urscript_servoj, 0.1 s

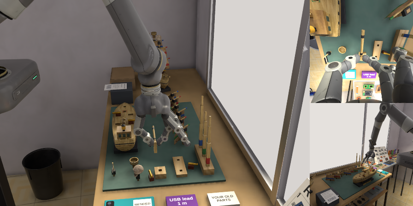R joints -25 45 -26 114 33 34 -47, 557 25 121, 4 1 -100, 99 11 4, 3, tips 0 -15 175, 30 95 176, 0 11 178, -30 102 174. Torso joints 845. Base. Camera 598 -830 668, -4 90 -43, 100 3 -3
servoj([-0.4341, 0.7819, -0.4623, 1.9837, 0.5798, 0.5858, -0.8155])
rq_move(249)
set_thumb([0.000, -0.015, 0.175])
set_index([0.030, 0.095, 0.176])
set_middle([0.000, 0.011, 0.178])
set_ring([-0.030, 0.102, 0.174])
set_torso([0.845])
set_base([0.000, 0.000, 0.0000])

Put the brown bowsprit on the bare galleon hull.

servoj([-0.5524, 0.7394, -0.4880, 2.0163, 0.5516, 0.6084, -0.7125])
rq_move(255)
set_thumb([0.000, 0.004, 0.167])
set_index([0.030, 0.094, 0.177])
set_middle([0.000, -0.018, 0.161])
set_ring([-0.030, 0.101, 0.174])
set_base([0.000, 0.000, -0.0001])
